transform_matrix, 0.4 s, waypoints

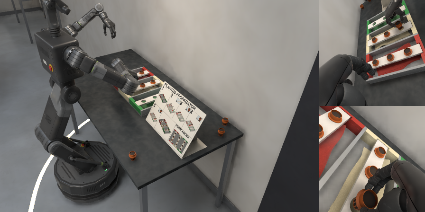R 432 -119 104, 0 0 -100, 99 -13 0, 29, tips 15 24 125, 24 67 126, 6 70 126, -10 43 56, -22 41 51. L 523 297 332, -1 0 -100, -20 98 0, 72, tips 15 -3 124, 24 -90 126, 6 -90 125, -10 -40 66, -21 -39 60. Base. Camera -545 -1579 1157, 53 61 -59, 76 -65 1
right matrix: 0.132 0.991 0.005 0.432 0.991 -0.132 0.001 -0.119 0.001 0.005 -1.000 0.104; gripper: 0.029; thumb: 0.015 0.024 0.125; index: 0.024 0.067 0.126; middle: 0.006 0.070 0.126; ring: -0.010 0.043 0.056; little: -0.022 0.041 0.051
left matrix: -0.979 -0.202 -0.007 0.523 -0.202 0.979 -0.001 0.297 0.007 0.000 -1.000 0.332; gripper: 0.072; thumb: 0.015 -0.003 0.124; index: 0.024 -0.090 0.126; middle: 0.006 -0.090 0.125; ring: -0.010 -0.040 0.066; little: -0.021 -0.039 0.060
base: 0.000 0.000 0.000

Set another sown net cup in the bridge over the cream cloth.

right matrix: 0.128 0.992 0.004 0.429 0.992 -0.128 -0.001 -0.120 0.000 0.004 -1.000 0.093; gripper: 0.014; thumb: 0.015 0.035 0.123; index: 0.023 0.062 0.125; middle: 0.006 0.064 0.124; ring: -0.011 0.043 0.056
left matrix: -0.979 -0.202 -0.006 0.523 -0.202 0.979 0.001 0.297 0.005 0.002 -1.000 0.333; index: 0.024 -0.091 0.126
